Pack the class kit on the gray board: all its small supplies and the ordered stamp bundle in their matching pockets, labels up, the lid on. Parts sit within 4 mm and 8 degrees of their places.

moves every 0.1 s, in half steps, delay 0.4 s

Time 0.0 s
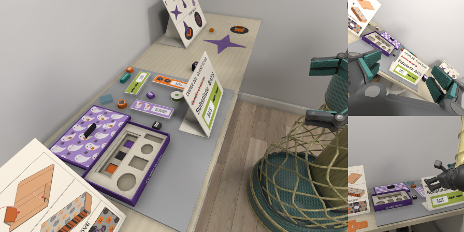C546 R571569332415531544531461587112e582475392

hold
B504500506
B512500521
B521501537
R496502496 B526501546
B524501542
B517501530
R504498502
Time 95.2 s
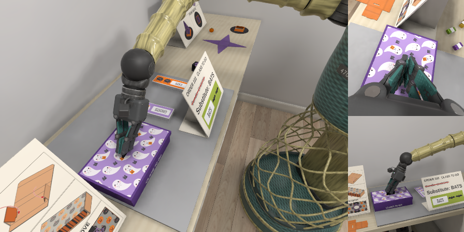C546 R465620333478584450408499539003e529542467

hold
hold
R498512502
R498508502
R498500502
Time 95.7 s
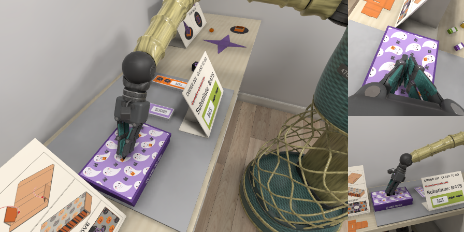C546 R465621333478584451408498538004e528542467

R497490504
R497478510
R496470518
R490470527
R486478532500498500500
R485492534500496500500
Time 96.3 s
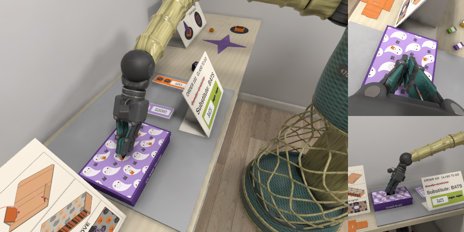C546 R464620333479584450408500539003e528542467

R487502535
R491506525
R494506513
R497506506
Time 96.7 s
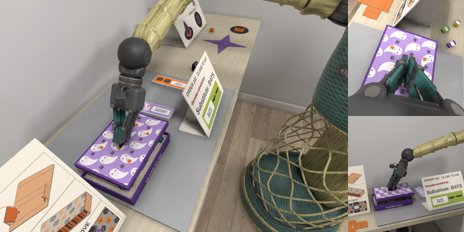C546 R462615340479584450408500538003e530540472

R500506502
hold
hold
hold
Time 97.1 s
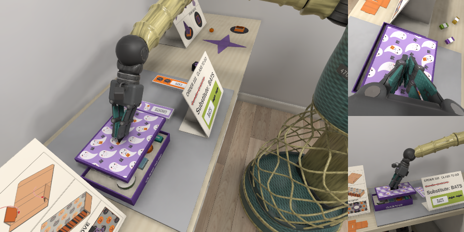C546 R460616344479584450407500538003e531542476

hold
R500500500
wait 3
R503500490
R509500481
R512502469500500498500
R515500464
R515502464500502500500e493502477
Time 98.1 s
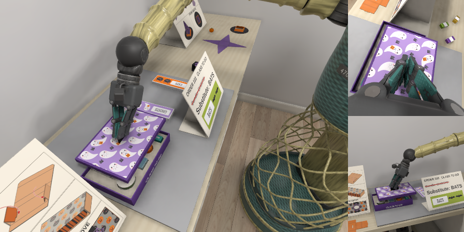C546 R460617345479584450407500538003e531542476

R514502472
R509504481
R504504488
R503502494
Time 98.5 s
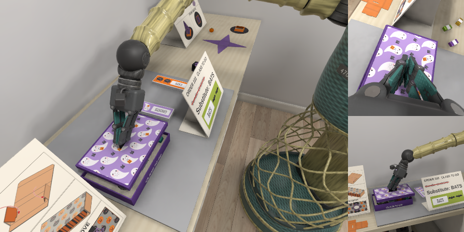C546 R462617340480584450407501538003e530542471

R502502498
R500506500
R500512500
R500514500
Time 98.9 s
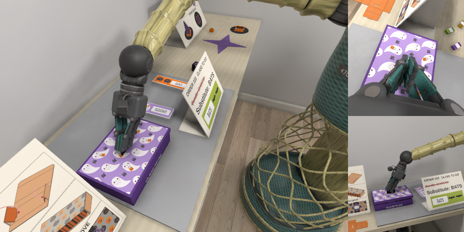C546 R464618334479584450408500539003e529542468

R500516500
R500514500
R500512498
R500506498
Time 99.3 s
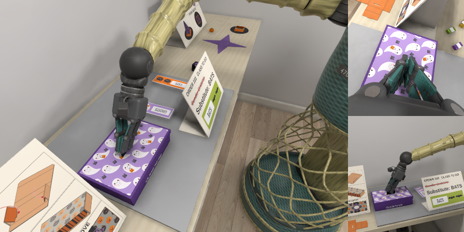C546 R464619334479584450408500539003e529543468

R502502500
hold
hold
hold
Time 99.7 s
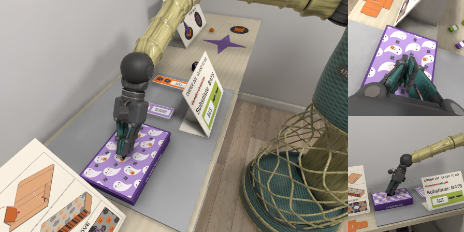C546 R464623334480584450408501539003e528544468

hold
R500500500500500498514
hold
R500500500500500500500
hold
R500494498
R500482498
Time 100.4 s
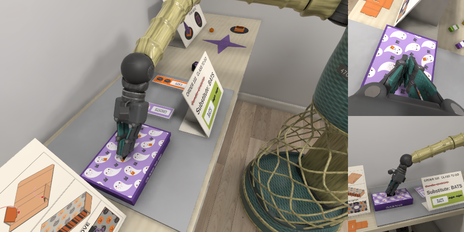C546 R464623334480584450408501539004e528545468

R502462500500500500540
R504438501500500500540
R508418501500500500540
R514404502500500500538
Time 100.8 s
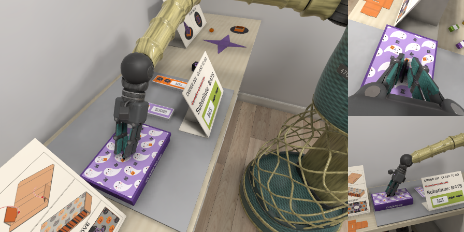C546 R464623334480584450408501539020e528545468

R525398505
R539398507
R551412511
R565428515
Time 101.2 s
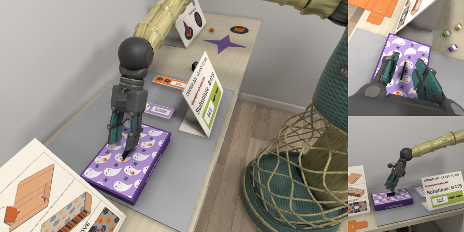C546 R465610334480584450408501539057e530538469

R571450516
R565470515
R551488509
R532498504
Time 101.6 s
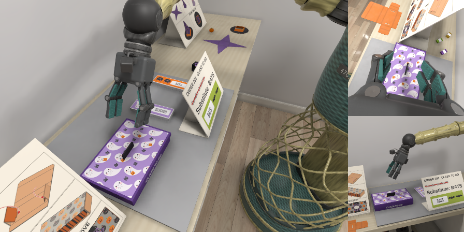C546 R473589336479584450408501539070e534526475

R518500502
hold
hold
hold
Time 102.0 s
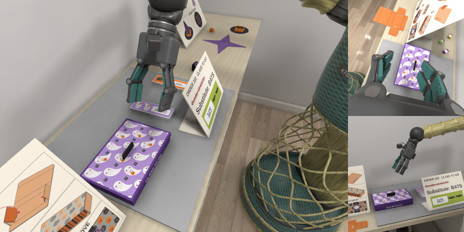C546 R487581339479584449408501539070e538519481

hold
hold
hold
hold
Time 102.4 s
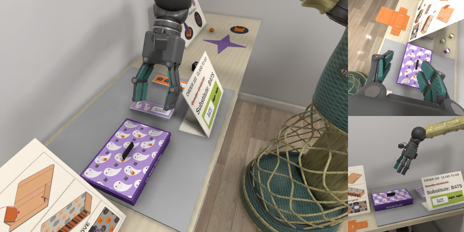C546 R489581339480584450408501539070e539518482

hold
hold
hold
hold
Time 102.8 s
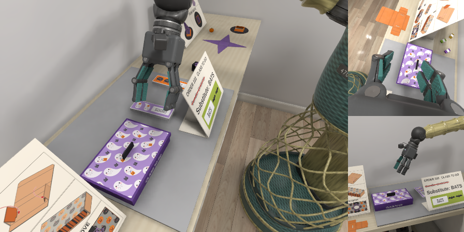C546 R489581339480584450408501539070e539519482

hold
hold
hold
hold
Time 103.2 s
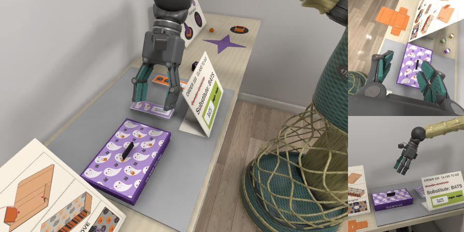C546 R489581339480584450408501539070e539519482

done
